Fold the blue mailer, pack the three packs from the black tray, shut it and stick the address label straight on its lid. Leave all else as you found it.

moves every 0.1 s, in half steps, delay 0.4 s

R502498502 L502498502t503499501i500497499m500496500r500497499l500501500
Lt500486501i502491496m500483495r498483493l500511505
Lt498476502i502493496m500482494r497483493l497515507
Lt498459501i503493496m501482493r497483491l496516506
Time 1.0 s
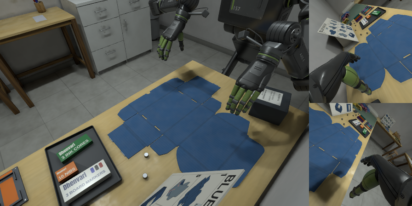C544 R516606439501600500426500433096t515488623i521606624m504606625r487607622l472604602e500577522 L566609360501600501574499567096t515512623i521394624m504394625r487393622l472396602e640609387

Lt500460497i502493496m501483491r497484489l497517504
Lt504458489m500484491r498485488l498517503
Lt507460482i501493496m500488492r498486488l500516502
Lt508464476i501493496m500492495r499491491l503516500
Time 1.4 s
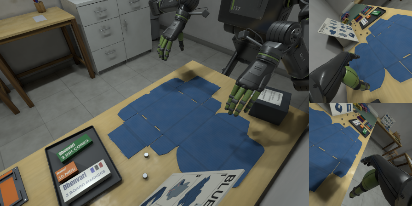C544 R516606439501600500426500433096t515488623i521606624m504606625r487607622l472604602e500577522 L566609361501600501574499567085t514481626i523389622m504373619r485374613l469412609e640609387

Lt507472477i500493496m500494497r499494495l505515499
Lt506478479i500493496r500497497l506514498
Lt503487486i500493496m500496498l505514496
Lt503494492i501493496m500495497l505514496
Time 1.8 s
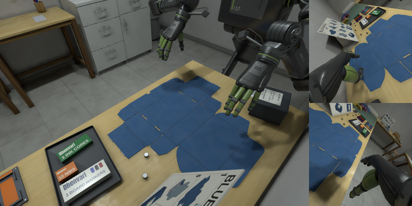C544 R516606439501600500426500433096t515488623i521606624m504606625r487607622l472604602e500577522 L566609361501600501574499567050t520438610i524386621m504359610r482358600l468430612e640609387

Lt504498496i501493495m500495496l505513495
Lt505500499i501493496m500495496l506512494
Lt505500499i501493495m500496496l507512493
Lt505500499i501493495l507511492
